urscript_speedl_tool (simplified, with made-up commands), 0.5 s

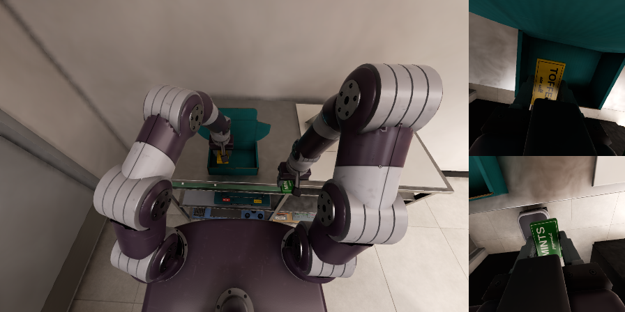R 201 644 295, 0 100 2, 100 0 0, 50. L -51 675 456, 0 99 16, 100 1 0, 49. Base. Head 0 57. Camera 782, 0 84 54, 100 0 0

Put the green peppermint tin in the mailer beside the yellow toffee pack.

right: speedl(in_tool([-0.001, 0.000, 0.000, 0.00, 0.00, 0.00]), a=5)
right: rq_move(128)
left: speedl(in_tool([0.009, 0.004, 0.161, 0.00, 0.00, 0.00]), a=5)
left: rq_move(129)
set_base([0.000, 0.000, 0.000])
set_head([0.00, 0.00])
